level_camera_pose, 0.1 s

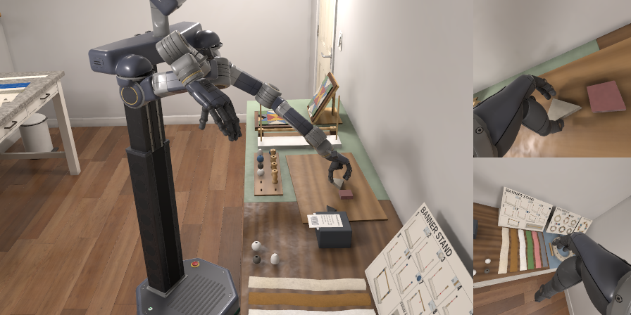R -64 472 1083, 3 100 -2, 80 -3 -59, 96, tips 15 -12 123, 21 106 124, 4 106 125, -13 107 122, -28 104 102. L 394 971 1666, 0 100 0, -93 0 -36, 51, tips 15 -13 124, 24 -80 125, 7 -80 125, -10 -40 66, -21 -39 60. Base. Camera 1009, -2 46 89, 100 4 0
R484618521503600498580497441096t500500500i500500500m500500500r500500500l500500500 L598743667500600500407500464051t500500500i500500500m500500500r500500500l500500500 B500500500

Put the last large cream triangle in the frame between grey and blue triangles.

L598745666500600500407500464051l501500499
